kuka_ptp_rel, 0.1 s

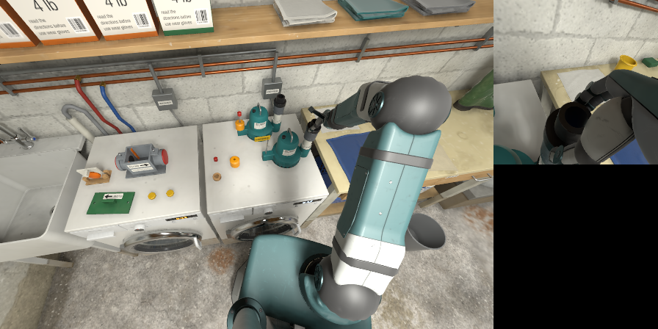R joints -2 39 103 -4 35, 689 51 222, 15 35 -92, 90 -43 -1, 56, tips 16 11 124, 21 81 125, 4 83 126. Torso joints 792. Base. Head 15 58. Camera 6 191 879, 51 14 -85, 26 -97 0

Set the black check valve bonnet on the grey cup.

PTP_REL {A1 0.00, A2 -0.05, A3 0.06, A4 -0.03, A5 0.00}
GRIP(61.8)
SET_thumb({thumb_x 0.1, thumb_y -2.7, thumb_z 0.1})
SET_index({index_x -0.2, index_y 2.4, index_z 0.1})
SET_middle({middle_x 0.0, middle_y 2.4, middle_z 0.3})
